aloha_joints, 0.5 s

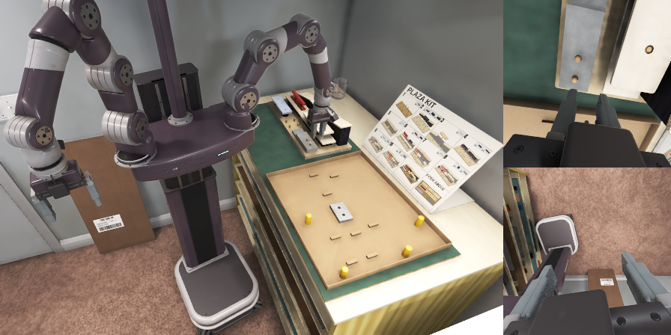R joints 44 -4 9 128 0 47 -44, 248 -369 351, 0 0 -100, 0 -100 0, 94. L joints 91 31 37 91 -1 21 78, 51 563 121, -1 0 -100, 21 98 0, 29. Torso joints 944. Base. Camera 903 -213 919, -66 34 -66, 48 88 -2
[1.591, 0.547, 0.644, 1.582, -0.021, 0.365, 1.363, 0.31, 0.768, -0.062, 0.165, 2.226, -0.001, 0.812, -0.768, 1.00, 0.944, 0.000, 0.000, 0.000]

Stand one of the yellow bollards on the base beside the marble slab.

[1.254, 0.471, 0.728, 1.711, 0.003, 0.230, 1.677, 0.31, 0.768, -0.061, 0.165, 2.225, 0.000, 0.813, -0.768, 1.00, 0.944, 0.000, 0.000, 0.000]
